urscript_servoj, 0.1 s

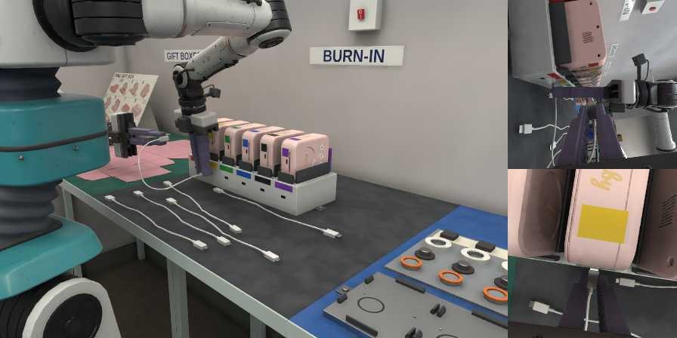R joints 91 14 -111 90 -99 67 -85, 484 -33 47, 16 -1 -99, -26 -96 -3, 15. L joints 74 44 -125 72 -151 -70 -52, 467 102 124, 4 -100 2, 0 2 100, 12. Torso joints 388. Base. Camera -327 -685 349, 82 50 -28, 52 -86 0
servoj([1.5873, 0.2420, -1.9442, 1.5709, -1.7239, 1.1754, -1.4863]) # right
rq_move(225) # right
servoj([1.2971, 0.7732, -2.1849, 1.2596, -2.6421, -1.2152, -0.9075]) # left
rq_move(231) # left
set_torso([0.388])
set_base([0.000, 0.000, 0.0000])

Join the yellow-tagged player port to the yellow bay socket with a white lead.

servoj([1.5833, 0.2397, -1.9435, 1.5313, -1.7244, 1.1717, -1.5118]) # right
rq_move(254) # right
servoj([1.2956, 0.7700, -2.1847, 1.2540, -2.6411, -1.2174, -0.9048]) # left
rq_move(255) # left
set_base([0.000, 0.000, 0.0001])
